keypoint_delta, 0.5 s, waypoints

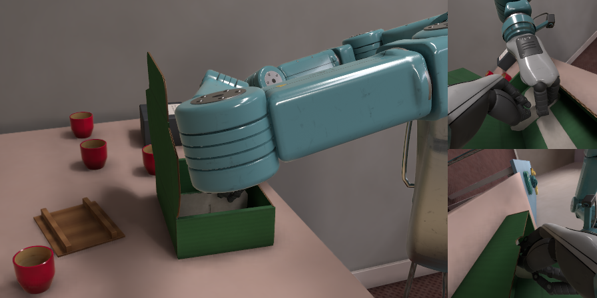R 6 473 908, -50 85 -17, 12 -13 -98, 0, tips 17 39 124, 25 49 125, 4 54 125. L -27 451 900, -5 100 -1, 27 0 -96, 0, tips 14 -37 123, 22 -52 126, 4 -53 125. Base. Camera 525, 0 39 92, 100 0 0

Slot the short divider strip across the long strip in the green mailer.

R500501500t506521491i494487493m500495497 L500518500504499482494499518t501508501i499488500m500490501
